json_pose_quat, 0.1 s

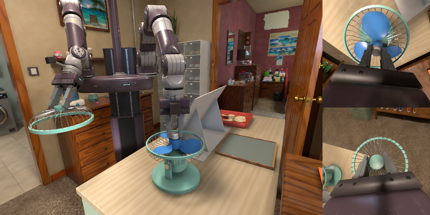R 467 -119 279, 62 -16 -77, -25 -97 0, 42. L 540 289 175, 1 -1 -100, 0 100 -1, 28. Base. Camera 1057 235 407, -96 2 -26, 4 100 -5
{"right": {"position": [0.467, -0.119, 0.279], "rotation": [0.042, 0.932, -0.119, 0.339], "gripper": 0.042}, "left": {"position": [0.540, 0.289, 0.175], "rotation": [0.005, 0.001, 1.000, -0.003], "gripper": 0.028}, "base": [0.000, 0.000, 0.000]}

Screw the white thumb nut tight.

{"right": {"position": [0.466, -0.119, 0.279], "gripper": 0.032}, "left": {"position": [0.538, 0.289, 0.175], "rotation": [0.003, 0.241, 0.970, 0.000], "gripper": 0.000}}
